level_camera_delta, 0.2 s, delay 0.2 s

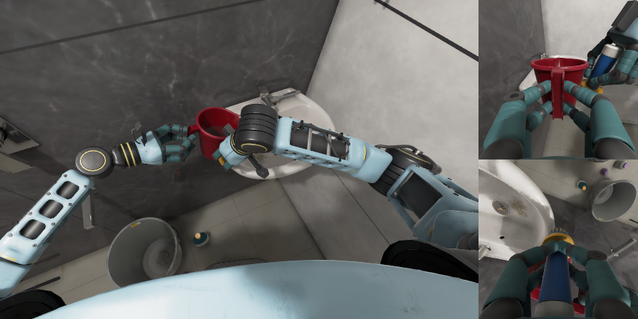R -25 474 297, -25 91 34, -73 5 -68, 0, tips 19 -5 128, 19 5 129, -19 12 129, -19 -15 130. L -139 454 336, 82 27 51, 53 2 -85, 11, tips 18 12 130, 19 -14 131, -19 -14 131, -19 13 130. Base. Camera 1504, 0 86 51, 100 0 0

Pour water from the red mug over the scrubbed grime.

R492501507500500500501t499516490i500471479m500468478r500535478 L500494500497500507489t500474485i500541470m500540471r500462473 B500500500
